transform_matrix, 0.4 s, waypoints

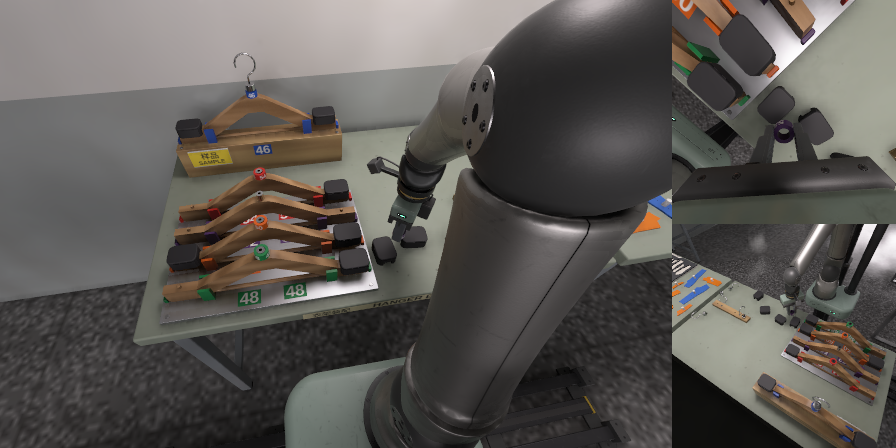R 378 -69 91, -2 5 -100, 80 -60 -5, 26. Base. Camera 7 138 627, 61 -10 -79, -16 -99 0
matrix: 0.604 0.797 -0.020 0.378 0.797 -0.602 0.053 -0.069 0.030 -0.048 -0.998 0.091; gripper: 0.026
base: 0.000 0.000 0.000

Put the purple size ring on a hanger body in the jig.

matrix: 0.383 0.924 -0.007 0.433 0.910 -0.376 0.177 0.064 0.161 -0.075 -0.984 0.141; gripper: 0.016
